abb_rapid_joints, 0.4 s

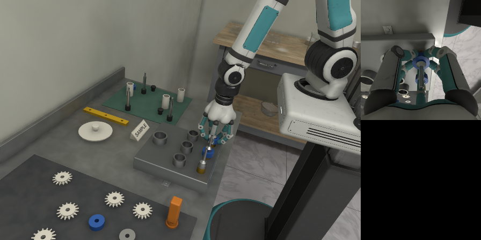R joints -25 22 142 0 16 -96, 346 132 84, 0 0 -100, -51 86 0, 33, tips 0 -23 146, 23 -7 146, 15 20 146, -15 21 146, -23 -7 146. Torso joints 734. Base. Camera 329 923 638, 15 -82 -54, -95 -27 15
MoveAbsJ [-24.7,21.9,142.4,-0.1,15.8,-95.8], vmax, fine, tool0;
g_MoveTo 33.0;
Set_thumb [0.0,-23.3,146.2];
Set_index [23.2,-7.2,146.3];
Set_middle [14.8,19.8,146.0];
Set_ring [-15.0,20.6,146.0];
Set_little [-23.0,-7.1,146.1];
Set_torso [734.4];
Set_base [0.0,0.0,0.0];

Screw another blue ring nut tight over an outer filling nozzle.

MoveAbsJ [-24.8,21.9,142.6,0.2,15.6,-46.9], vmax, fine, tool0;
g_MoveTo 18.0;
Set_thumb [0.0,-2.4,134.3];
Set_index [-5.6,0.5,128.3];
Set_middle [-1.3,-3.9,128.1];
Set_ring [-0.1,-4.7,129.0];
Set_little [4.1,4.5,128.1];
